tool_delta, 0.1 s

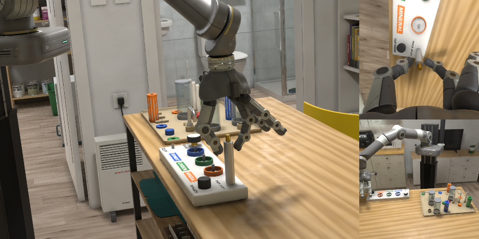R 82 404 1320, 3 100 1, 92 -3 39, 28, tips 0 -27 176, 30 121 161, 0 25 178, -30 125 157. Base. Camera 534, -2 25 97, 100 7 0

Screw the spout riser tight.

R500500500500501451491t500506500i500504496m500496500r500500500 B500500500
